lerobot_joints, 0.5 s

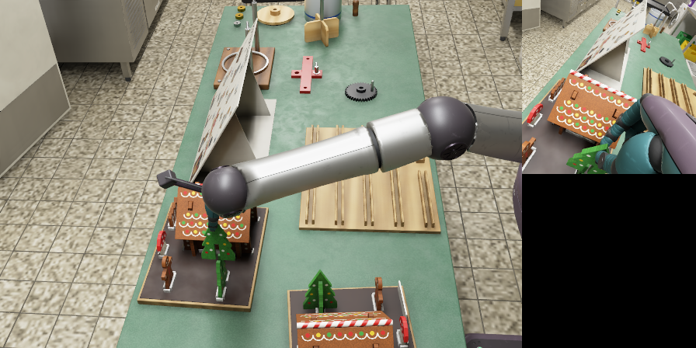R joints -26 67 -17 33 -26 85 121, 743 114 208, 25 -5 -97, -8 -100 4, 0, tips 15 37 124, 17 56 125, 6 44 66, -10 42 59, -22 40 53. Torso joints 752. Base. Camera 521 968 1058, 11 -76 -64, -99 -10 -6
{"j1.pos": -25.6, "j2.pos": 66.9, "j3.pos": -16.8, "j4.pos": 32.9, "j5.pos": -25.9, "j6.pos": 85.3, "j7.pos": 120.9, "grip.pos": 0, "thumb_x.pos": 15.5, "thumb_y.pos": 37.1, "thumb_z.pos": 124.3, "index_x.pos": 16.6, "index_y.pos": 56.1, "index_z.pos": 125.4, "middle_x.pos": 6.4, "middle_y.pos": 44.0, "middle_z.pos": 66.2, "ring_x.pos": -9.6, "ring_y.pos": 41.9, "ring_z.pos": 58.6, "little_x.pos": -21.7, "little_y.pos": 40.4, "little_z.pos": 53.2, "t1.pos": 752.0, "forward.pos": 0.0, "left.pos": 0.0, "turn_left.pos": 0.0}

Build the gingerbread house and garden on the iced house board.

{"j1.pos": -25.8, "j2.pos": 69.4, "j3.pos": -16.6, "j4.pos": 34.9, "j5.pos": -25.9, "j6.pos": 81.9, "j7.pos": 123.5, "grip.pos": 0, "thumb_x.pos": 15.9, "thumb_y.pos": 42.4, "thumb_z.pos": 122.9, "index_x.pos": 17.2, "index_y.pos": 51.0, "index_z.pos": 123.8, "middle_x.pos": 6.4, "middle_y.pos": 44.0, "middle_z.pos": 66.0, "ring_x.pos": -9.7, "ring_y.pos": 41.1, "ring_z.pos": 59.2, "little_x.pos": -21.3, "little_y.pos": 40.4, "little_z.pos": 53.6, "t1.pos": 751.9, "forward.pos": 0.0, "left.pos": 0.0, "turn_left.pos": 0.0}
